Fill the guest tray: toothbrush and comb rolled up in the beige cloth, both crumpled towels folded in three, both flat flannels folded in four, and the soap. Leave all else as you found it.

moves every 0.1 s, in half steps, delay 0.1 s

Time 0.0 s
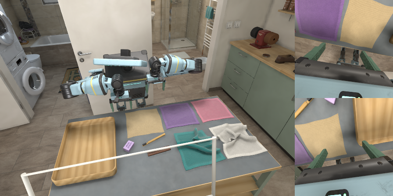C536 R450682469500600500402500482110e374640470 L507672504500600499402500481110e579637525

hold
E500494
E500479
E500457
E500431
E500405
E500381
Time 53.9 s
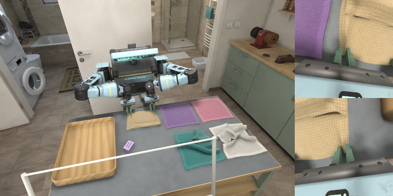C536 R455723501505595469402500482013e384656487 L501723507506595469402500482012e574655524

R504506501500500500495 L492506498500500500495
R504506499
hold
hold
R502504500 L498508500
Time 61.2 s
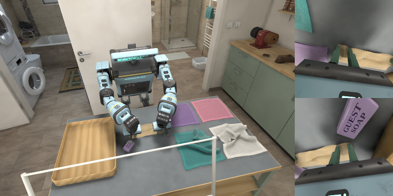C536 R465721444494593535402500482024e424668487 L512721452494593535402500481024e534668508

R500494498 L500494498
R501488494498500500503 L501488494500500500504
R502480492 L502480492
R499474494498500500504 L503476493498500500503
R501470494496502501500 L507470495496500499500
R501470496496506501505 L509468496494500499500
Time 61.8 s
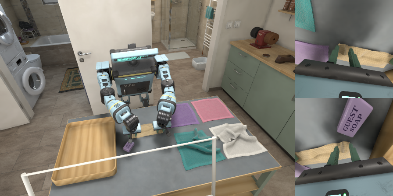C536 R465717442494594534402500482032e425666487 L513717450494594535402500482030e530667507

R504472501491516502500 L511468498492500498500
R504472503489524502506 L512468502490500498503
R505472507487528502500 L515466505488500498500e559468511
R508472510487530504505 L519468508488500498500e558468515
R510474514487530504500e462470497 L522466512488500498500e557470519
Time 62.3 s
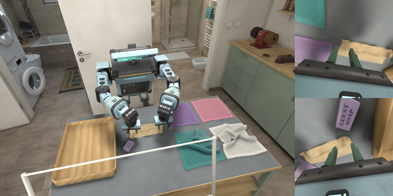C536 R466709443497596527400497498043e417661486 L516708450495596527402500482033e542660509

R511476518487530504506 L524466515488500498504
R512474523487528504500 L525464517488500498500
R513478527487528504504 L526470521488500498500
R513478527487528504500 L528468522488500500500
R511480529489524502500 L528470522490500500500
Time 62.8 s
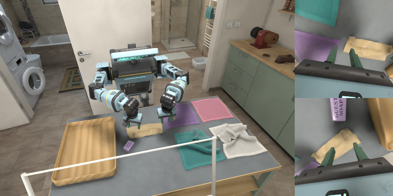C536 R469702448499599515404495526058e408653485 L522699455498599515402501482037e557653515

R508486524491518502500 L523478519492500498500
R507490516494514501500 L516484513494500499503
R504496509 L507492507
R502498502500502500503
L500500500
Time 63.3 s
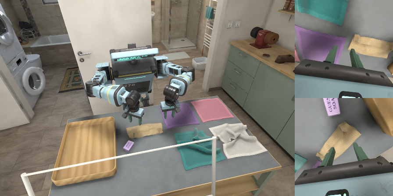C536 R472699454499600508409495541058e405649486 L528694459498600508402500481040e567650520

hold
hold
hold
R502504502500506500500 L504500501
R506506503500512500503 L508500502
R511510506498520502500 L514500503498500500500
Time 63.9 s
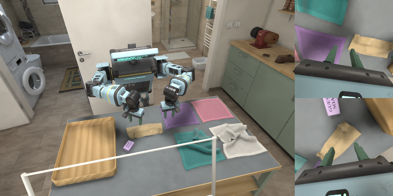C536 R472699454499600508410495543061e405649486 L528694459498600508402500482040e567650520

R514512511498526502500 L518500503
R516514513498530500500 L522500504498500500500e514492511
R516514511496532499503 L522500504496500499500
R516516511496534501500 L522500504
R516514513498534502500 L524500505496500499503
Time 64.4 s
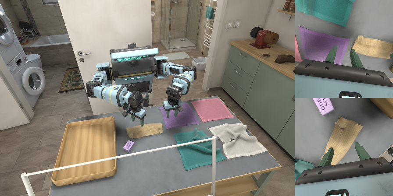C536 R475702456500600507421496561067e406650486 L532694460499600507402500481040e571649523

R516516513498534500500 L524500505
R516516513496534499505 L522500504498500500500
R516516513496532501500e510494502 L522500504498500498500
R518514512498532502500e514494503 L524500505496500499500
R518514512498534500500e512494502 L524500505496500499500
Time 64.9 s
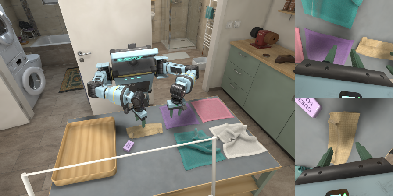C536 R480707460500600503447498585072e408650486 L539694461500600504402500481043e575649526

R516514513496534499504e510500500 L522500504
R514514513496532501500e510498502 L520500504498500500500
R512514510498528502500 L520500504496500499500
R511508506498522500500 L516500503
R507506505498514500500 L510498502
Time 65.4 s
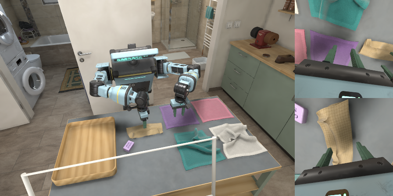C536 R484710463500600500475500597076e411649487 L545694462500600500402500481043e580650530

R504504503500508500500
hold
hold
hold
R500508502
R499516504
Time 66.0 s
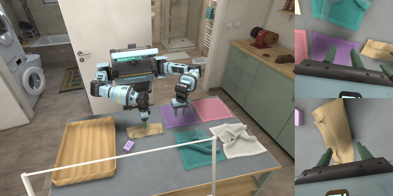C536 R485711464500600500482500598076e412649487 L546693462500600500402500481043e580650530

R497518504
R498516502
R500518502
R501518504
hold
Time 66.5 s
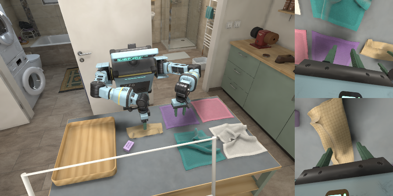C536 R485715464500600500482500598076e412652486 L546693462500600500402500481043e580650530

hold
R500500500
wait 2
R500504500
R500506500
R500508500
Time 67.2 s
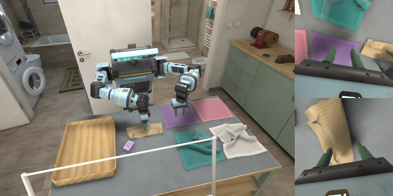C536 R485717465500600500482500598076e412652486 L546693462500600500402500481043e580650530

R500508500
R500508500
R500508500
R500508500
R500508500
